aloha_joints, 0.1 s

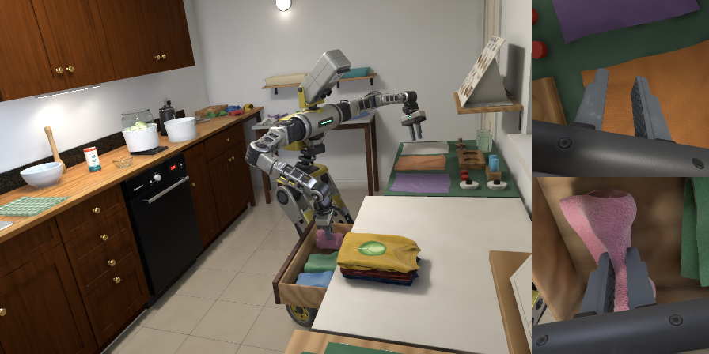R joints 89 73 -117 88 107 -62 -15, 394 -404 769, -5 24 -97, 37 -90 -24, 12. L joints 97 92 -89 117 -79 73 108, 389 357 966, 31 -29 -90, -94 6 -34, 24. Torso joints 363. Base. Camera 1284 -1514 1501, -70 64 -31, 70 70 -14
[1.694, 1.614, -1.557, 2.044, -1.370, 1.277, 1.878, 0.22, 1.557, 1.274, -2.044, 1.543, 1.860, -1.090, -0.255, 0.11, 0.363, 0.000, 0.000, 0.000]

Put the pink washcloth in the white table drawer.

[1.694, 1.613, -1.557, 2.044, -1.370, 1.277, 1.878, 0.22, 1.537, 1.260, -2.052, 1.525, 1.827, -1.056, -0.243, 0.06, 0.363, 0.000, 0.000, 0.000]
